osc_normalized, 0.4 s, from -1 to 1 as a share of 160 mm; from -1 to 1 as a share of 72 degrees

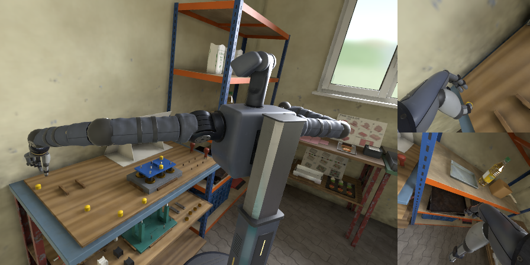R 391 -430 230, 0 0 -100, 100 5 0, 96, tips 15 -12 123, 21 106 124, 4 106 125, -13 107 122, -28 104 102. L 406 792 91, 0 -1 -100, -93 -38 0, 35, tips 15 -22 124, 24 -71 126, 6 -72 125, -10 -40 66, -22 -39 60. Base. Camera -585 569 632, 84 -44 -33, -42 -90 12

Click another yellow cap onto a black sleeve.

[0.000, 0.000, 0.000, 0.000, 0.000, 0.000, -1.00, 0.000, 0.000, 0.000, 0.000, 0.000, 0.000, 0.000, 0.000, 0.000, 0.000, 0.000, 0.000, 0.000, 0.000, 0.000, -0.078, 0.150, -0.131, 0.000, 0.003, 0.085, 0.28, 0.000, 0.000, 0.000, 0.000, 0.000, 0.000, 0.000, 0.000, 0.000, 0.000, 0.000, 0.000, 0.000, 0.000, 0.000, 0.000, 0.000, 0.000]
